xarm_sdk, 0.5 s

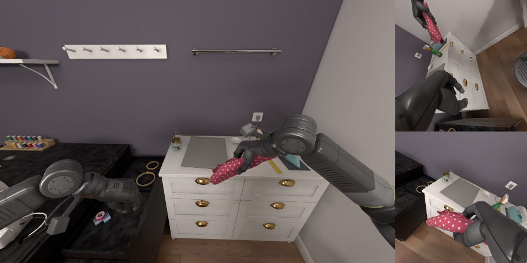R 459 -124 501, -3 29 -96, 100 9 0, 26, tips 17 28 125, 21 66 126, 4 72 127, -13 61 122, -28 67 110. L 368 246 386, 17 6 -98, -34 94 0, 5, tips 15 -32 124, 16 -62 126, 6 -44 74, -10 -40 66, -21 -39 59. Base. Camera 92 5 821, 90 4 -44, 4 -100 0
right.set_servo_cartesian([458.6, -123.6, 501.1, -179.8, -17.1, 95.2])
right.set_gripper_position(228)
right.move_thumb(16.9, 27.9, 124.6)
right.move_index(21.1, 65.7, 125.7)
right.move_middle(3.8, 71.6, 126.6)
right.move_ring(-12.8, 61.4, 122.0)
right.move_little(-27.7, 67.5, 110.3)
left.set_servo_cartesian([368.5, 246.3, 385.6, -180.0, 10.1, -160.0])
left.set_gripper_position(48)
left.move_thumb(15.2, -32.2, 124.2)
left.move_index(15.9, -61.6, 126.0)
left.move_middle(6.1, -43.6, 74.2)
left.move_ring(-10.0, -40.3, 65.7)
left.move_little(-21.1, -39.3, 59.4)
base.move(0.0, 0.0, 0.0)

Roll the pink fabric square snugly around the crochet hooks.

right.set_servo_cartesian([460.9, -123.2, 500.5, -179.8, -17.1, 95.2])
right.set_gripper_position(207)
right.move_thumb(17.5, 30.1, 124.3)
right.move_index(21.1, 64.4, 125.4)
right.move_middle(3.7, 71.9, 126.6)
right.move_ring(-12.8, 61.2, 121.9)
right.move_little(-27.5, 67.4, 110.3)
left.set_servo_cartesian([370.6, 246.7, 384.8, -180.0, 10.0, -160.0])
left.set_gripper_position(49)
left.move_thumb(15.2, -31.6, 124.8)
left.move_index(15.3, -61.9, 125.2)
left.move_middle(6.3, -43.5, 74.2)
left.move_ring(-10.1, -40.3, 65.5)
left.move_little(-20.8, -39.3, 59.6)
base.move(-10.3, -1.1, 0.1)
